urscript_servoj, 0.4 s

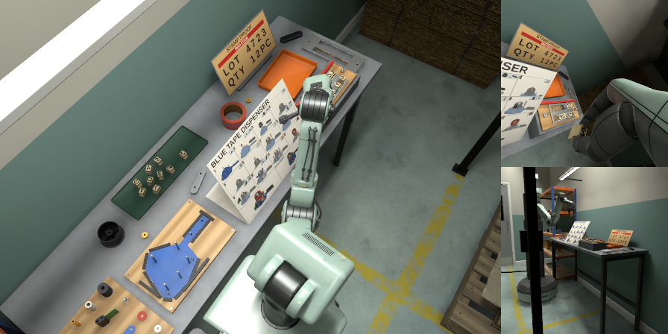R joints -25 44 111 -6 -106 -21, 681 261 1194, 31 -16 -94, 79 60 16, 7, tips 20 38 148, 21 74 150, 9 54 75, -13 52 67. Torso joints 651. Base. Camera -124 -64 2296, 40 30 -87, 57 -82 -2
servoj([-0.4404, 0.7737, 1.9376, -0.1001, -1.8495, -0.3656])
rq_move(240)
set_thumb([0.020, 0.038, 0.148])
set_index([0.021, 0.074, 0.150])
set_middle([0.009, 0.054, 0.075])
set_ring([-0.013, 0.052, 0.067])
set_torso([0.651])
set_base([0.000, 0.000, 0.0000])

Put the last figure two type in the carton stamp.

servoj([-0.4398, 0.7762, 1.9262, -0.0999, -1.8433, -0.3649])
rq_move(255)
set_thumb([0.021, 0.051, 0.144])
set_index([0.023, 0.063, 0.146])
set_base([0.009, 0.000, -0.0085])
